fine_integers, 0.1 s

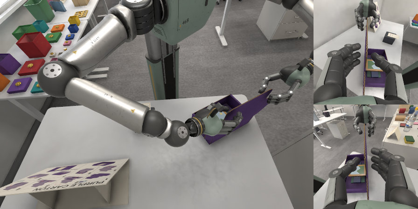R 494 -188 1067, 20 92 -33, 98 -21 0, 26, tips 0 -23 145, 23 21 147, 0 21 147, -23 21 147. L 533 -11 1064, -20 -92 -34, -98 22 0, 25, tips 0 22 145, 23 -21 147, 0 -20 147, -23 -21 147. Base. Camera 591 -530 1566, -51 29 -81, 63 77 -11
49380,-18801,106745,-16358,-13199,-11521,2606,0,-2270,14487,2303,2122,14654,0,2106,14683,-2303,2105,14694,53324,-1104,106387,12682,-15854,8879,2482,0,2207,14504,2303,-2056,14660,0,-2045,14659,-2303,-2087,14674,0,0,0

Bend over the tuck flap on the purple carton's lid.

49373,-18797,106840,-16357,-13196,-11515,2481,0,-2122,14484,2303,1975,14651,0,1920,14687,-2303,1919,14698,53322,-1096,106387,12680,-15856,8882,2388,0,2028,14510,2303,-1922,14665,0,-1911,14664,-2303,-1904,14679,12,-10,4
